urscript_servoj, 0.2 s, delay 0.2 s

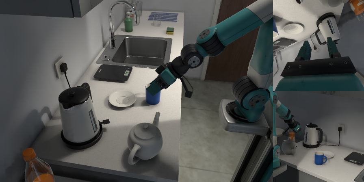R joints -15 -5 138 5 5 24, 606 -25 240, 67 9 -74, 12 97 23, 50. Torso joints 721. Camera 540 650 720, 16 -79 -59, -98 -19 -1
servoj([-0.2531, -0.0903, 2.4086, 0.0826, 0.0890, 0.4269])
rq_move(120)
set_torso([0.721])

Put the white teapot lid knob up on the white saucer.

servoj([-0.6407, 0.0919, 2.3332, 0.3847, 0.0904, 0.4802])
